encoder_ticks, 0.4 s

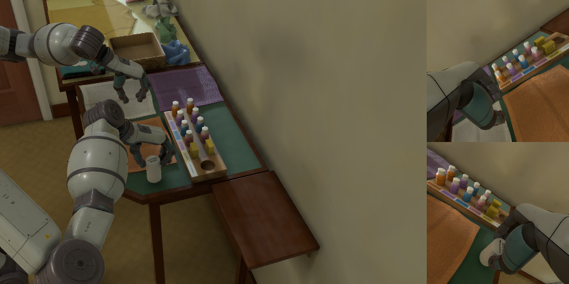R joints 63 47 -67 130 19 -87 72, 575 -101 94, 4 0 -100, 100 0 4, 38, tips 22 28 153, 30 86 155, 6 87 155. L joints 42 44 -34 133 23 -91 50, 577 180 129, 0 0 -100, -100 0 0, 26, tips 21 -35 153, 30 -81 154, 6 -81 154. Torso joints 490. Base. Camera 379 -1128 1134, 26 68 -68, 94 -33 3
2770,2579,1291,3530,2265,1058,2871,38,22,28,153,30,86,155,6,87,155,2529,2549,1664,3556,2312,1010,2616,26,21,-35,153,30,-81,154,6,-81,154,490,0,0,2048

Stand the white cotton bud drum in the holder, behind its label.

2811,2571,1308,3507,2315,1054,2848,24,22,30,153,30,84,154,6,86,154,2529,2549,1664,3555,2312,1011,2616,27,21,-35,153,30,-81,154,6,-81,154,490,0,0,2048
